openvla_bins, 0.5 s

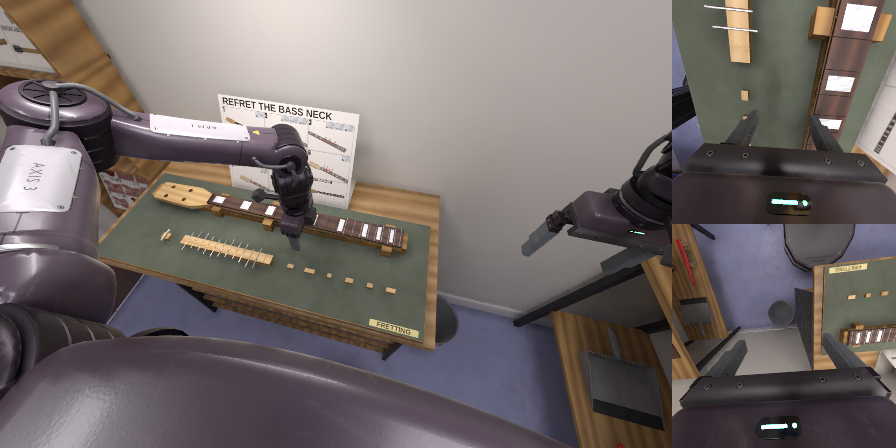R 379 53 418, 0 58 81, -96 -22 16, 110. L -95 28 704, -1 57 82, 25 -79 56, 73. Base. Head 16 54. Camera 677, 0 -58 -82

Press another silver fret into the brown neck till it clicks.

127 128 128 128 128 128 255 52 156 120 128 129 127 168 128 128 128 128 128
